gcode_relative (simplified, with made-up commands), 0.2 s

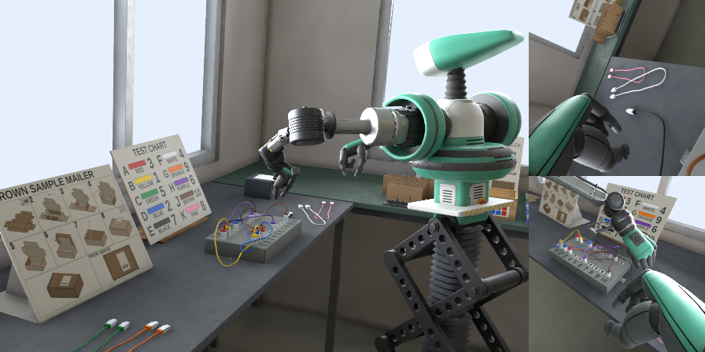R 330 109 200, -35 35 -87, 69 72 1, 10, tips 15 29 124, 15 64 125, 7 43 74, -10 41 66, -21 39 60. L 513 255 101, 38 -3 -93, -13 99 -9, 9, tips 15 -30 124, 15 -64 125, 7 -44 74, -10 -40 66, -21 -39 59. Base. Camera -1125 1715 635, 75 -63 -21, -64 -77 6

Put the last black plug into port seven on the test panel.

T1 G91 G1 X0.0 Y0.0 Z0.0 A0.0 B0.0 C0.0 S9.5
T2 G91 G1 X11.9 Y-27.8 Z-9.0 A0.5 B-6.9 C-13.0 S9.5
